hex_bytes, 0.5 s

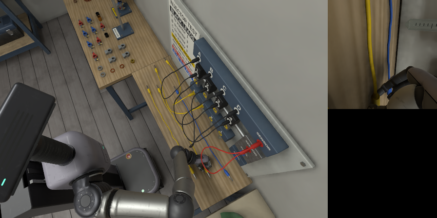R 127 1009 88, 30 74 -60, 90 -1 44, 9, tips 11 24 104, 13 54 105, 6 36 62, -8 34 55. Base. Camera 1819, -8 92 38, 100 8 0

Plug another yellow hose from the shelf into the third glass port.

8037FD803800800800FFF8008427FE8077BB805800800800800800800800800800
